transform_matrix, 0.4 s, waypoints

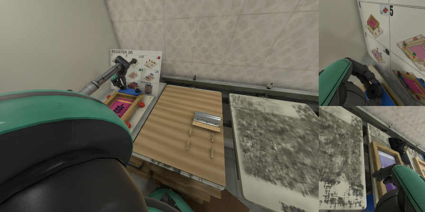R 431 -344 951, 5 -3 -100, 100 -3 5, 96, tips 15 -12 123, 21 106 124, 4 106 125, -13 107 122, -28 104 102. L 356 751 873, 0 0 -100, 19 -98 0, 23, tips 16 -29 124, 23 -66 125, 6 -67 124, -10 -40 60, -21 -40 54. Base. Head 45 38. Camera 106 89 1287, 47 54 -69, 70 -71 -8
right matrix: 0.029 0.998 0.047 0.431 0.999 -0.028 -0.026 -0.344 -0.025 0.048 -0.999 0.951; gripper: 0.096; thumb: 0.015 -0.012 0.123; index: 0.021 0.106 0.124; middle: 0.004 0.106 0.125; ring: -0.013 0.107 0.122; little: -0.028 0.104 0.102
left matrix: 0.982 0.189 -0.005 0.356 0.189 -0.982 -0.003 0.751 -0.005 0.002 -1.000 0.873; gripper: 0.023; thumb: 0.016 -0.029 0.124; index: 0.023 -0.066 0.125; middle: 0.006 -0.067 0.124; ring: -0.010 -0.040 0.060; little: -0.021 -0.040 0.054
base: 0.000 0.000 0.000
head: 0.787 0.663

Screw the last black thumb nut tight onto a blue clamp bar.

right matrix: 0.023 0.999 0.036 0.430 0.999 -0.022 -0.023 -0.343 -0.022 0.036 -0.999 0.952
left matrix: 0.997 -0.082 -0.009 0.356 -0.082 -0.997 -0.006 0.752 -0.009 0.007 -1.000 0.873; gripper: 0.008; thumb: 0.019 -0.065 0.108; index: 0.021 -0.046 0.118; middle: 0.006 -0.054 0.119; ring: -0.010 -0.041 0.057; little: -0.021 -0.041 0.052
base: 0.000 0.000 -0.001
head: 0.785 0.663
